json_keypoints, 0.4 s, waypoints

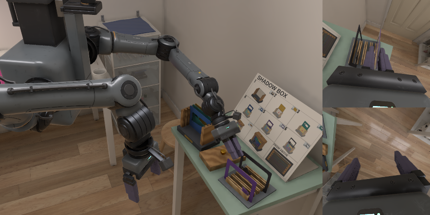R 393 -356 345, 7 2 -100, -39 -92 -5, 94. L 678 -16 161, 52 -58 -63, -74 -67 0, 16. Base. Camera 516 -902 999, -12 80 -59, 99 15 1
{"right": {"points": [384.6, -359.4, 464.4, 415.1, -304.1, 347.5, 370.5, -408.8, 341.9]}, "left": {"points": [615.9, 53.1, 236.5, 664.8, -27.9, 160.6, 691.1, -4.1, 160.5]}, "base": [0.0, 0.0, 0.000]}

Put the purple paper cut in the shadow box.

{"right": {"points": [384.6, -359.7, 464.4, 415.1, -304.2, 347.7, 370.5, -408.9, 341.8]}, "left": {"points": [637.2, 13.9, 228.2, 686.8, -66.6, 152.2, 712.9, -42.6, 152.1]}, "base": [0.1, 0.2, 0.000]}
